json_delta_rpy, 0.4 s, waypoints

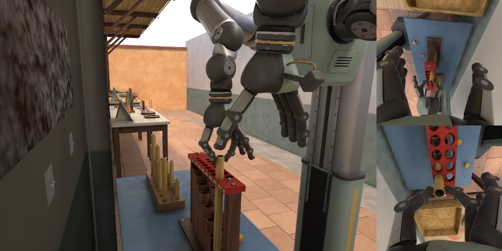R 447 138 353, -2 1 -100, -100 1 2, 19, tips 0 -19 145, 23 82 143, 0 17 146, -23 83 143. L 476 356 460, -1 -17 -99, 100 -1 -1, 126, tips 0 76 145, 23 -74 147, 0 -74 147, -23 -74 147. Base. Camera 728 721 567, -30 -93 -20, -95 31 0

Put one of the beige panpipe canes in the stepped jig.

{"right": {"position": {"x": 0.0, "y": -0.7, "z": -17.3}, "rotation": {"roll": 0.0, "pitch": -0.1, "yaw": 0.0}, "grip": 0.03, "thumb": {"thumb_x": 0.0, "thumb_y": 3.7, "thumb_z": -1.8}, "index": {"index_x": 0.0, "index_y": 0.7, "index_z": 0.0}, "middle": {"middle_x": 0.0, "middle_y": -7.3, "middle_z": -2.8}, "ring": {"ring_x": 0.0, "ring_y": 0.8, "ring_z": -0.2}}, "left": {"position": {"x": -0.1, "y": -0.1, "z": 0.2}}, "base": {"forward": 0.0, "left": -0.1, "turn_left": 0.0}}
